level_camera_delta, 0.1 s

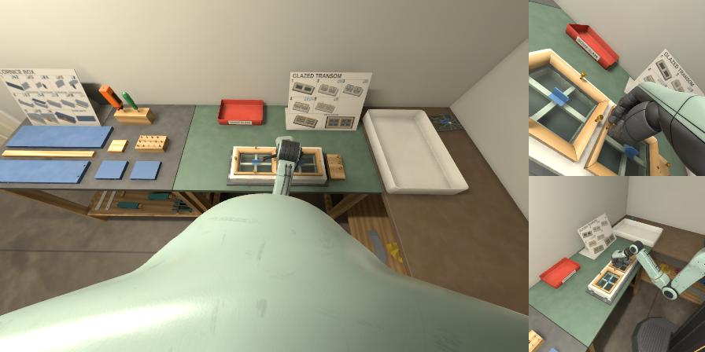R 86 706 479, 10 99 3, 0 -3 100, 1, tips 19 46 149, 31 68 150, 8 65 150, -13 51 72. Base. Head 0 62. Camera 814, 0 88 47, 100 0 0

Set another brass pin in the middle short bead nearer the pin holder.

R498505501500500500499t502507498i499494498m500500500r500500498 B500500500
